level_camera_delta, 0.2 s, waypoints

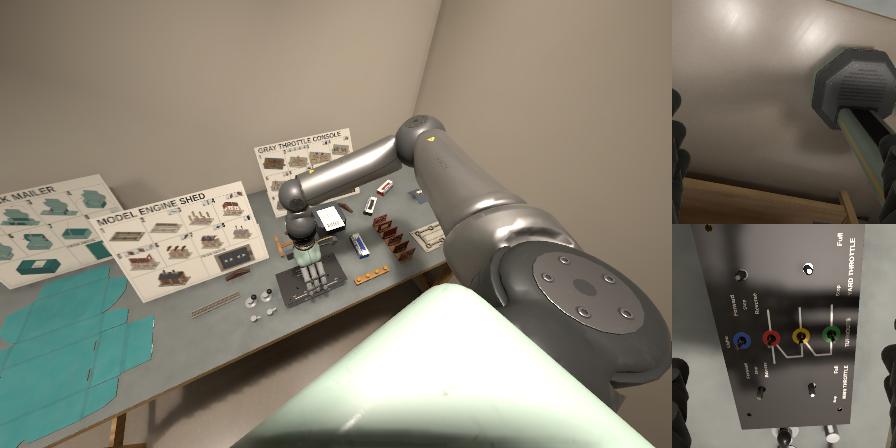R -85 648 372, 1 100 1, 42 1 -91, 126, tips 0 -76 145, 23 78 145, 0 74 147, -23 78 145. L -547 352 -135, 0 100 0, 82 0 57, 126, tips 0 76 145, 23 -74 147, 0 -74 147, -23 -74 147. Base. Head -34 49. Camera 736, 0 75 66, 100 0 0

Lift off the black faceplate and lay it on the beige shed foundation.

R500500500t500500500i500496501m500501500r500496502 L500500500500500500500 B500500500
